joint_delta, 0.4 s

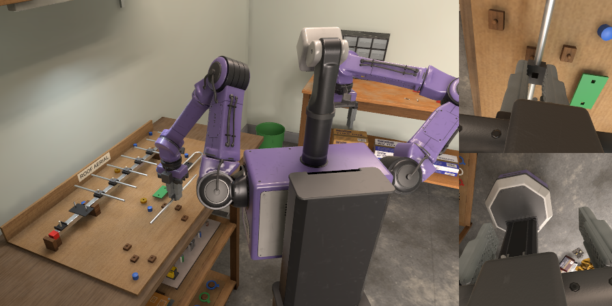R joints 151 51 60 117 -12 -115 95, 381 -189 300, 0 0 -100, 0 -100 0, 94. L joints 153 -13 -31 134 55 -42 98, 344 375 79, 0 0 -100, 52 85 0, 19. Torso joints 645. Base. Camera -676 287 859, 85 -9 -52, -11 -99 -1

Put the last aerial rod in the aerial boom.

L556561374455377418345481 B500500500
